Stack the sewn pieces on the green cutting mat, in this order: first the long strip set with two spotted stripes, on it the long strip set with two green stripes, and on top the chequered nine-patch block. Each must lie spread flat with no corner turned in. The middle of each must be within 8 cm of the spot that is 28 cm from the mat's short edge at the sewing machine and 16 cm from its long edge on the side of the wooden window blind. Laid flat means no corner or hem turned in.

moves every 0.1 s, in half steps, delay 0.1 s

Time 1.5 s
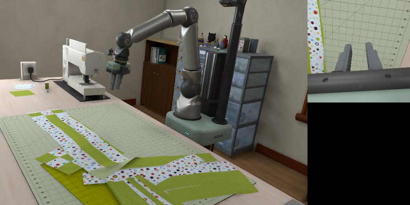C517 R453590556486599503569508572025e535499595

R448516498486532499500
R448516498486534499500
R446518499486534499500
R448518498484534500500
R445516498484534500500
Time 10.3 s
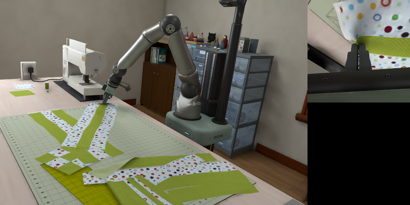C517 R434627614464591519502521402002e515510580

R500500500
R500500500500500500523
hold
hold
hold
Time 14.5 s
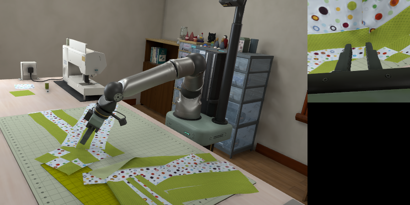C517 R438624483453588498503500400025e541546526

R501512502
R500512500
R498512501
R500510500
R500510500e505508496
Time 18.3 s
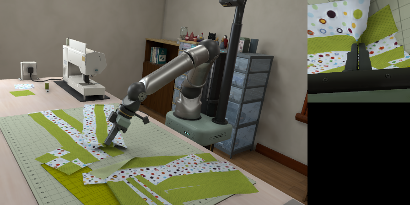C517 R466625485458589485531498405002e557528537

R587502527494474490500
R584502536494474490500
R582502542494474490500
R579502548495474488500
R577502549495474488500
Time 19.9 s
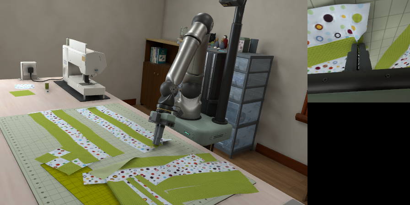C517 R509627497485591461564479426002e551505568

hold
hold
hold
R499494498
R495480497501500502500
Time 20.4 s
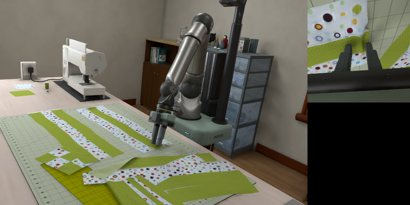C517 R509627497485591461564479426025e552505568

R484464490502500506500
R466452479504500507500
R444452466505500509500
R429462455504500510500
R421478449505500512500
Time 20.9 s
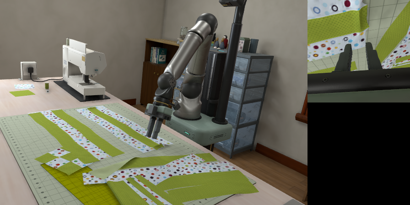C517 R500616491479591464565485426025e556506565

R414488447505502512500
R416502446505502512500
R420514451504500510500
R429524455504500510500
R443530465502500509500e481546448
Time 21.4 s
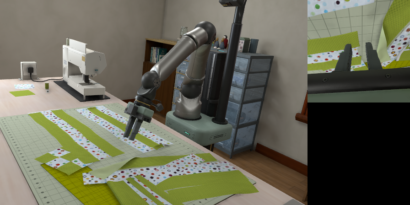C517 R477616477470590469566495425025e550518548

R462532475501500507500
R474526485501500504500
R486514493500500503500
R495506497
hold
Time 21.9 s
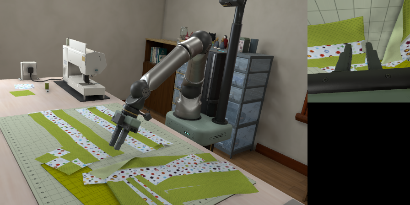C517 R469622472466589470566499425025e547524542

hold
hold
R500502500
R500506500501500502500
R501510502
R503512500
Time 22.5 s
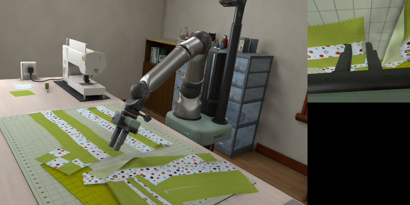C517 R469624472465589470566500425025e547525541

R502512499
R500510500
R500510500
R500510500
R500512500
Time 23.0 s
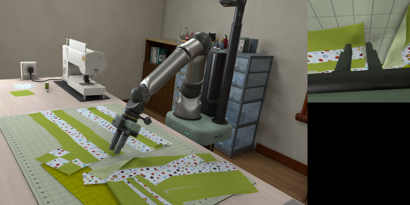C517 R469627472465589470566500425025e547526540

R500512500
R500512500
R500500500
hold
hold
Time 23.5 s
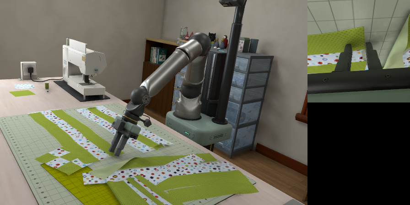C517 R469628472465589470566500425025e546526540

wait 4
R500502500
R500504500
hold
hold
R500504500500500500490
R500504500500500500490
R500504500500500500490
R500504500500500500493
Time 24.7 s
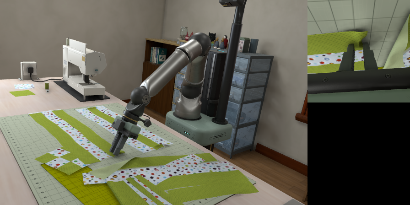C517 R469628472465589470566500425013e546526540

R500504500500500500495
R502504499
hold
hold
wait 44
R504494499
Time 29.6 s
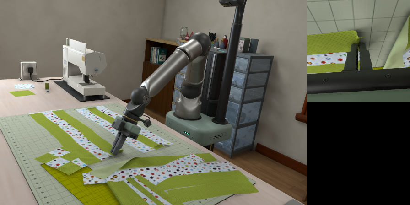C517 R469628472465589470566500425003e546526540

R509480498
R515460502502498499500
R522446513502494499500
R528442526502490499500
R536448538502486496500
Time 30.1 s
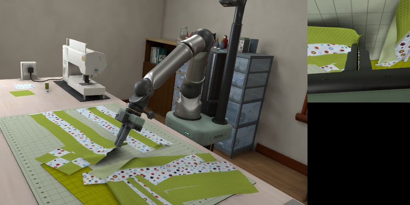C517 R474617475467589469569500428002e550519547

R551468549503480495500
R564490558505476493500
R573502559502476490500
R573504559499476487500
R573508559499476487500
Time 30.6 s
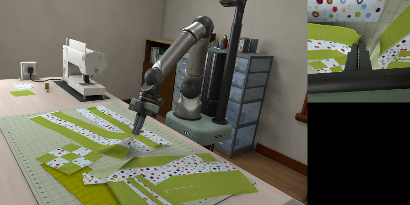C517 R491613490481592465582496444002e550506566

R573514553499476487500
R573528548501478486500e494484539
R571538545501480486500e494492524
R571542542501480489500
R564538540501482489500
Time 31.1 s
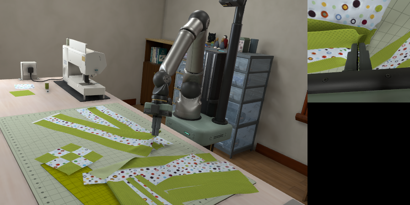C517 R511621503499593462591486462002e547502577

R557530535501486489500
R545520530501488492500
R534514524500492494500
R522510516502494496500
R511506506
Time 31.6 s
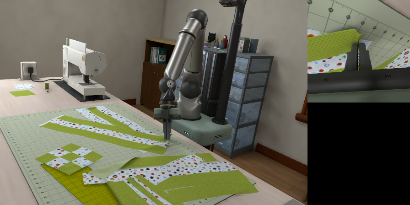C517 R522627510509593463593480471002e546501580

hold
hold
hold
R500500500500500500523
hold
hold
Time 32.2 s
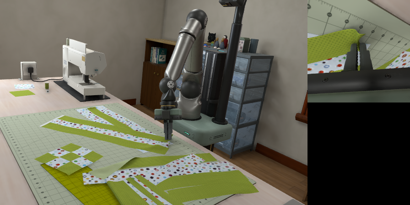C517 R523627511509593464594480471025e546501580

hold
R497492500
R491478502
R475464508498500501500
R449454515498500504500
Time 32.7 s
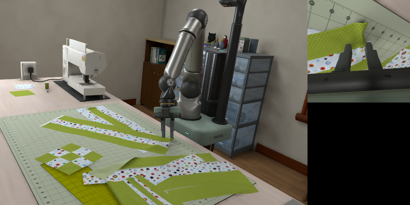C517 R520623511509593463594480471025e547500583

R425458523498502504500
R409470526498502504500
R400482529500500506500
R397490531498500507500
R397494531
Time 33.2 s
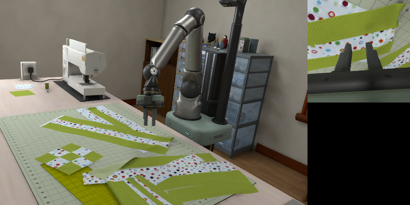C517 R495615519504592462594484471025e542500586

R399496530498502504500
R399498530498502507500e466512474
R397498531498502507500e464514473
R397498531498500507500
R396498533498500507500
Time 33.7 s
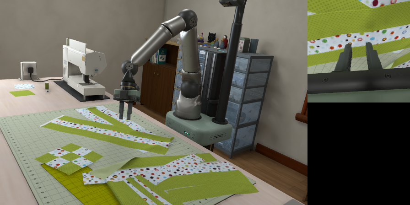C517 R467614527499592460595488471025e532503580

R397496531498502507500
R399496530498502504500
R399498530498502504500
R399498530498500507500
R399496530498500507500
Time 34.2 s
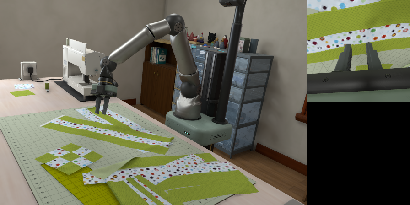C517 R439613535494591459595492470025e516510576

R397496531497502505500e440538489
R396500530497502505500
R399504530498500507500
R399510530498502507500
R400518529498502507500
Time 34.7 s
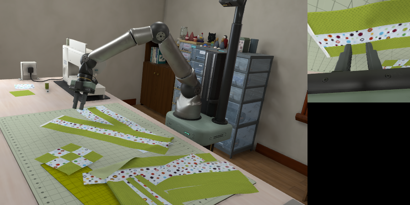C517 R411614544490590457595496470025e498522575

R412526527
R428532523498502504500
R447532515497502505500
R465526509
R481516506
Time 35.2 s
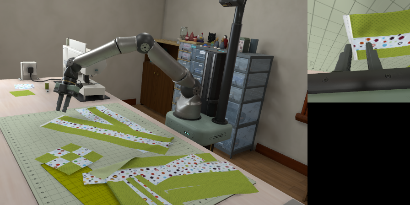C517 R393622549486589456595499469025e485535577

hold
hold
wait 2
R500502500
R500508500
R500512500
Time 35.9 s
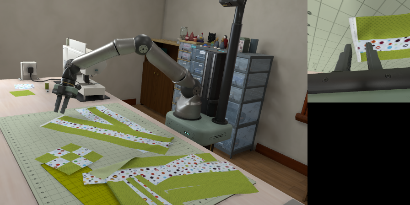C517 R392623549486588456595500469025e484536577

R500512500e499506493
R500510500500498503500
R502512499
R503510500
R500512500
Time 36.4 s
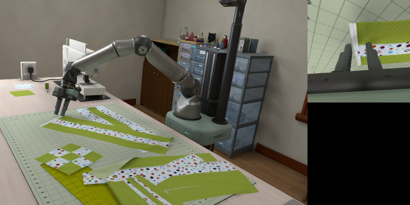C517 R392626549485588455595501470025e484537577

R500510500
R500510500
R500510500
R500512500
R500500500
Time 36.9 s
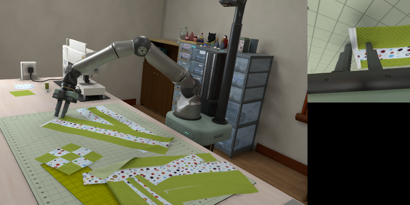C517 R392628549485588455595501470025e483538577

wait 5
R500502500
R500504500
hold
hold
R500504500500500500490
R500504500500500500490
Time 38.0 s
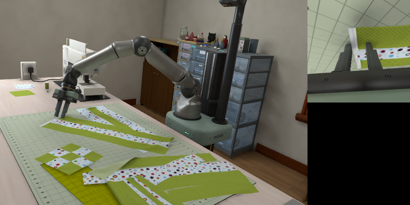C517 R392628549485588455595501470015e483538577

R498504501500500500492
R498504501502500499492
R500504500502502499495
hold
R500504500500500500500
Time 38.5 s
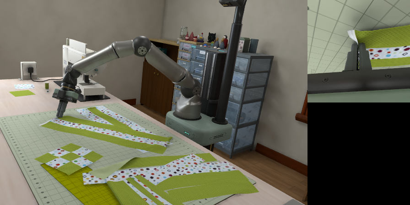C517 R392628549485588455595501469002e483538577

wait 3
R502494506500502500500
R508480512500506500500
R513456521500508500500
R521444530502510499500
R527442543502514499500
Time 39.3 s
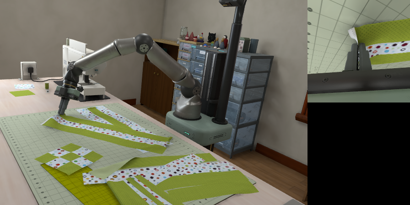C517 R394622553483588456594501465002e488531579

R533450556502516499500
R538472573502522499500
R543492582504526499500e544458514
R551500583508528501500e550456509
R560504578511528504500e558454508
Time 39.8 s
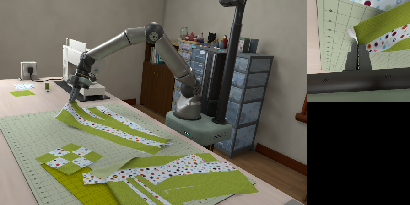C517 R404613571475589463585501447002e500517583

R567512571512528505500
R569520564514528504500
R567530561513526502500
R565538563513526502500
R561540564513526502500
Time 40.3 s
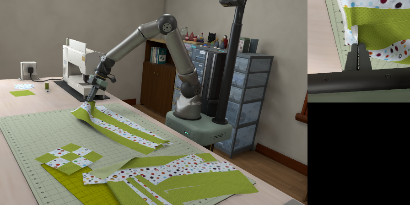C517 R423619590464591480568512427002e514508587

R555536563510524502500
R533528562510516502500
R510518557507510502500
R493514541504504502500e484506506
R487510525503500503500
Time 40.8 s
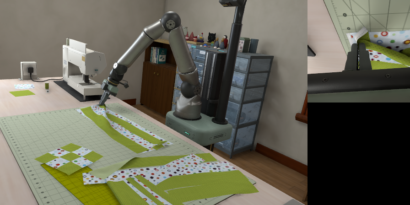C517 R432626606459591494555519419002e514507591

R489504509
R495500504
hold
hold
hold
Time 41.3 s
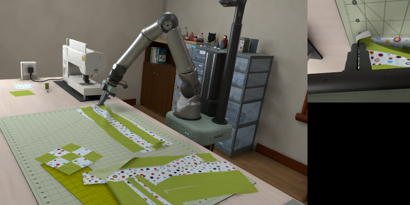C517 R430627608458591495555521419002e513508591

hold
R495490497500496500500
R485482495500492500500
R475486495500490500500
R468496494500488500500
R473508497500490500500
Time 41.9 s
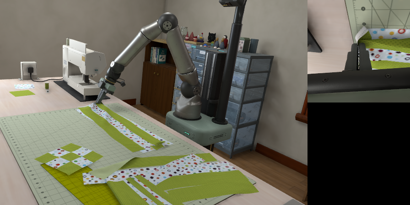C517 R425624607459591492561520424002e511509591

R483512499500494500500
R492508499
R497502500501498502500
R500500500
hold
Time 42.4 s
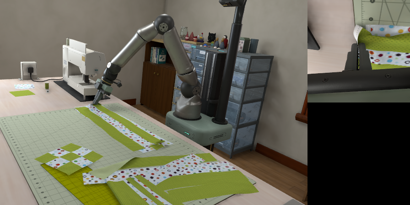C517 R423626607459591491564521426002e508510591

R500500500500500500523
R500500500
hold
hold
R500498500
R500484494499500498500
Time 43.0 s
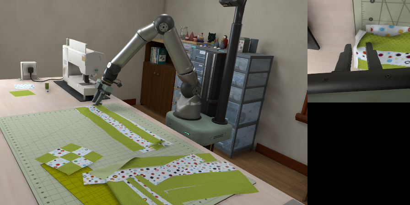C517 R423626607459591491564521426025e508510591

R500468482497498500500
R500458455497494500500
R499454429496494498500
R498464406495494497500
R499478395495492497500e520502459
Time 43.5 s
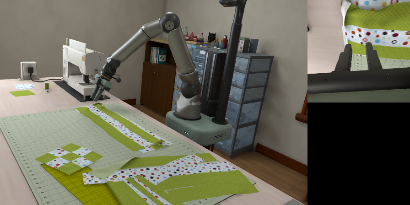C517 R423616592461591486567518428025e516507587

R499490389496492498500
R498494388496492498500
R498496388495492497500
R498498388495492497500
R499498389494492500500
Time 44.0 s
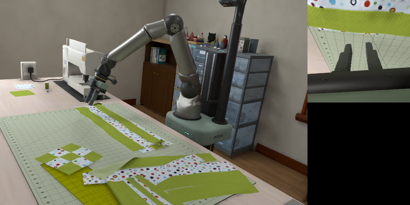C517 R422614561464591479573513432025e518510575

R499498389494492500500
R498496388495492497500e500522455
R498498388495492497500e499524453
R499498389493492498500e497524457
R499496389493492498500
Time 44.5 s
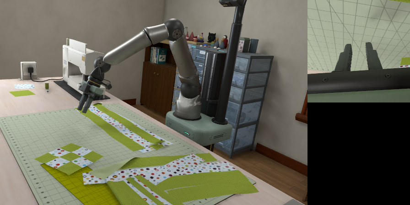C517 R422613531468590472578508438025e518516564

R499498389496492498500
R499498389494492500500
R499500387493492498500
R498504391493492498500
R499514392496492498500
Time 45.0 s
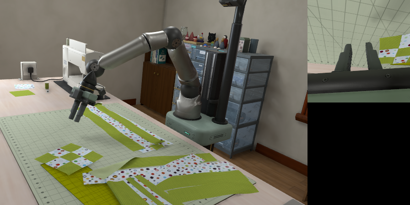C517 R422613500472590465582503443025e515526552

R500522397494492500500e483554454
R501530409494492500500
R499532429496494498500
R497528454496496498500
R499522472
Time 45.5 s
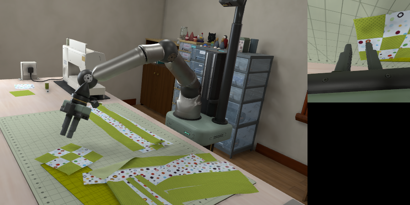C517 R422621478476589461586500448025e511539543

R499512487
hold
hold
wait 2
R500504500
R501510502
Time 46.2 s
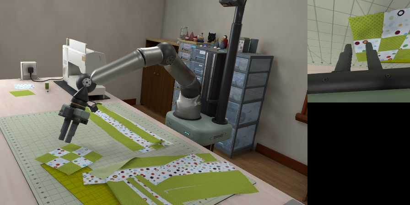C517 R422622477476588460586500448025e510540542

R501512502
R501512502
R501512502498498501500
R501512502
R498510501
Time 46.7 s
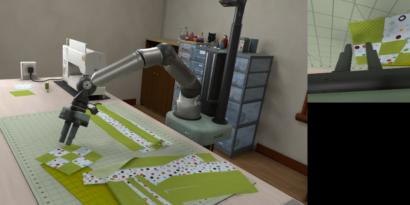C517 R422626477476588459586500449025e510540542

R500512500
R500512500
R500510500
R500510500
R500500500
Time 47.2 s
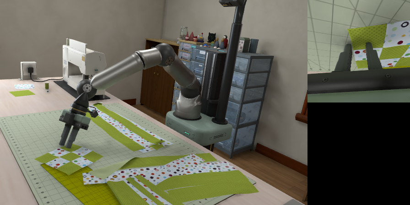C517 R422628477476588459586500449025e509541542

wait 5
R500502500
R500504500
hold
hold
R500504500500500500490
R500504500500500500490
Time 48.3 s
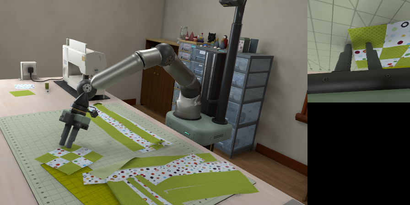C517 R422628477476588459586500449025e509541542

R498504501502500499492
R498504501502500499493
R498504501500502500495
hold
hold
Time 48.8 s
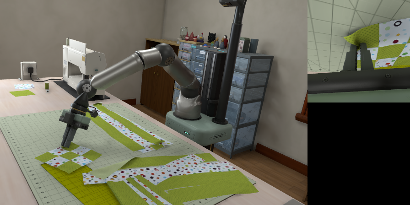C517 R422628477476588459586500449002e509541542

hold
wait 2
R504496505501504502500
R509488511501508502500
R516476518500518500500
R521470524500526500500
